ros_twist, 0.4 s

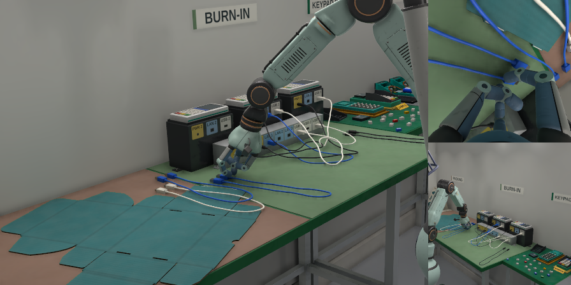R 473 259 810, 30 19 -94, 92 22 33, 24, tips 0 28 100, 14 8 133, -14 9 133. Base. Camera -580 1333 1338, 69 -67 -27, -70 -71 -6

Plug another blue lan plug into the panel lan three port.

twist: {linear: {x: 0.005, y: 0.004, z: -0.017}, angular: {x: 0.00, y: 0.00, z: 0.00}}
gripper: {position: 0.024}
thumb: {thumb_x: 0.000, thumb_y: 0.000, thumb_z: 0.000}
index: {index_x: 0.000, index_y: 0.000, index_z: 0.000}
middle: {middle_x: 0.000, middle_y: 0.000, middle_z: 0.000}
cmd_vel: {linear: {x: 0.000, y: 0.000}, angular: {z: 0.000}}
